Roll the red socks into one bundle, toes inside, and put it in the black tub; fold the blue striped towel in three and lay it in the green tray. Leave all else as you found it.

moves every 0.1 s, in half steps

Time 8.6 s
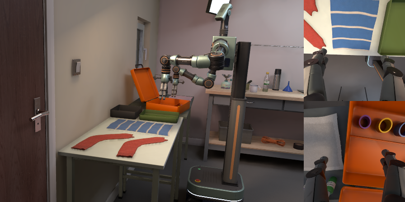C511 R559604884500600500478500402126t500425646i512574647m488574647e632572868 L524578703500600500522500598126t500575645i512426647m488426647e599516675

R502498502t500501500i500499500m500499500 L504498502t500499500i500501500m500501500
R502490502500500504500t500509500i500491500m500491500 L493502517500500502500t500491500i500509500m500509500
R502476502499500512500t500512500i500488500m500488500 L479506540498500506500t500488500i500512500m500512500
R502464502499500518500t500511500i500489500m500489500 L466510561499500508500t500489500i500511500m500511500
R496462500495506518500t500508499i500490499m500490499 L457514575499500510500t500492500i500511500m500511500
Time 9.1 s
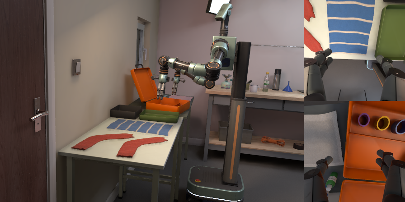C511 R558599884491600500478498402106t500438646i512561647m488561647e634572869 L519580711496600500522501598107t500563646i512439647m488439647e596531683

R485466493489514519500t500506500i500489500m500489500 L450518586499500512500t500493500i500511500m500511500
R475474486483520515500t500506500i500489500m500489500 L445520594497500514500t500494500i500511500m500511500
R468486480481524509500t500506500i500488500m500488500 L445518594497500514500t500494500i500511500m500511500
R464492477478526504500t500507500i500489500m500489500 L445518594499500514500t500494500i500511500m500511500
R462494473476526500500t500508500i500489500m500489500 L445520592499500514500t500493500i500511500m500511500
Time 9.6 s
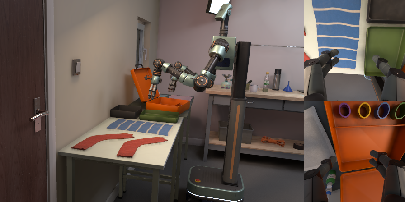C511 R550595879481597488460481410080t500447646i512544647m488544647e632572872 L504585735485599499522504598080t500553646i512455647m488455647e585555713

R464494473478526498500t500508500i500488500m500488500 L446520590497498514500t500492500i500511500m500511500
R464494471480526495500t500509500i500488500m500488500 L448518590497498514500t500491500i500512500m500512500
R464494469479526493500t500509500i500488500m500488500 L447518592499500514500t500491500i500512500m500512500
R464494469479526491500t500509500i500488500m500488500 L446520590499500514500t500491500i500512500m500512500
R464494469481526489500t500511500i500489500m500489500 L444520590499500514500t500490500i500512500m500512500
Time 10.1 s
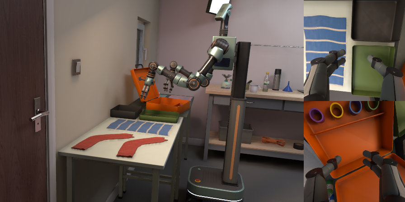C511 R540593871483595474439469427049t500460646i512527647m488527647e623569870 L489591758474597497520508598050t500540646i512472647m488472647e578561742

R464494469483526487500t500512500i500494500m500494500 L446518590499500514500t500489500i500506500m500506500
R463494467485526487500t500512500i500496500m500496500 L445518592499500514500t500488500i500505500m500505500
R464494469485528485500t500509500 L447520592499500514500t500487500
R466492468487528485500t500509497i500491497m500491497 L444520590499500514500t500494498i500506498m500506498
R466492468487528483500t500505500i500499500m500499500 L446520590499500514500t500499500i500501500m500501500
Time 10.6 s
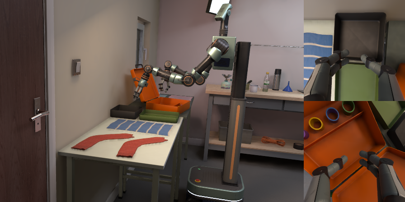C511 R531593864487593466421470446028t500475645i512520646m488520646e612565867 L475596779464593496519511597028t500525646i512480647m488480647e572555763

R468494468489526483500t500509497i500495498m500495498 L445518592499500514500t500497500
R468494470491526483500t500501501i500504501m500504501 L446518590499500514500
R478494478495520486500 L463512565499500512500t500497500i500499500m500499500
R491496489498510494500 L486504527
hold
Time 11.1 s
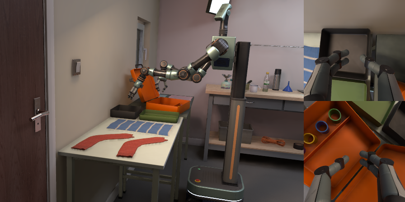C511 R524592857492592461409477464025t500478645i512521646m488521646e604561864 L463600797456589495518515597026t500522646i512479647m488479647e565545774

hold
hold
hold
hold
hold
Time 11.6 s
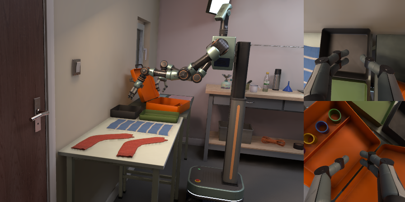C511 R525592857492592461409477464026t500478645i512521646m488521646e604561864 L463600797456589495518514597026t500522646i512479647m488479647e565545774

hold
hold
B500502500
B500506500
B499512499
B499518498
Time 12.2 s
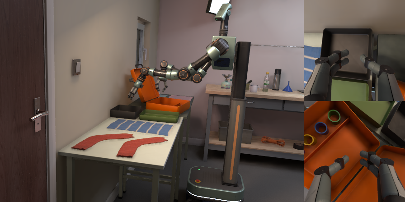C511 R524592855492592461409477464026t500478645i512521646m488521646e604561862 L463600795456589495518515597026t500522646i512479647m488479647e565545772

B499523498
B499529498
B498534498
B498539497
B498544497
